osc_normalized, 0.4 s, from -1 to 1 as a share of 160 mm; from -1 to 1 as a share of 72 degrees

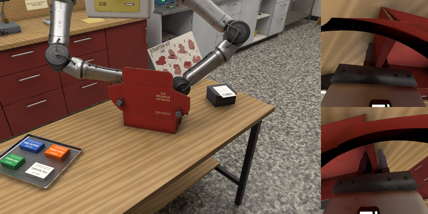R 257 66 40, -3 -13 -99, -17 -98 13, 20. L 298 301 30, 0 0 -100, -17 -98 0, 9. Base. Camera 1319 316 740, -84 -8 -53, -10 100 0

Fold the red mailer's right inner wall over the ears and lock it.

[0.001, -0.005, 0.005, -0.002, 0.000, 0.000, 0.85, 0.000, 0.000, 0.000, 0.000, 0.000, 0.000, 0.99, 0.000, 0.000, 0.000]
